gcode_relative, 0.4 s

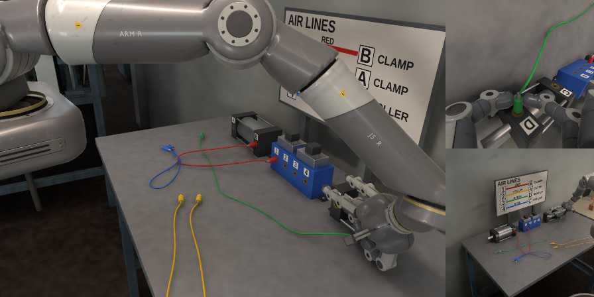R 637 -346 40, 34 57 -75, 15 75 64, 12, tips 0 -21 158, 30 119 162, 0 15 160, -30 125 157. Base. Camera 0 -684 560, 54 72 -43, 80 -60 0

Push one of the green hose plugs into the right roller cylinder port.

G91 G1 X0.0 Y0.0 Z0.0 A0.0 B0.0 C0.0 S0.0
M100 (thumb) 0.0 9.8 -5.3
M100 (index) 0.0 -12.1 10.6
M100 (middle) 0.0 -13.6 -7.7
M100 (ring) 0.0 -10.4 7.8
